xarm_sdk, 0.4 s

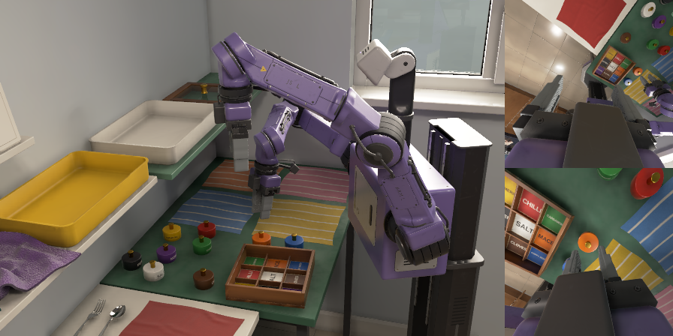R 391 -150 895, 15 7 -99, 41 -91 0, 36. L 474 215 1231, 0 0 -100, 0 -100 0, 94. Base. Camera 557 1340 1709, -9 -91 -41, -99 11 -3
right.set_servo_cartesian([390.7, -149.8, 894.7, 180.0, -9.4, 24.2])
right.set_gripper_position(324)
left.set_servo_cartesian([473.9, 214.6, 1231.1, 180.0, -0.1, 0.0])
left.set_gripper_position(850)
base.move(0.0, 0.0, 0.0)

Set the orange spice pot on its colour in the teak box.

right.set_servo_cartesian([391.4, -148.4, 875.6, 180.0, -10.1, 25.7])
left.set_servo_cartesian([473.8, 214.7, 1231.0, 180.0, -0.1, 0.0])
base.move(0.2, 0.0, 0.0)
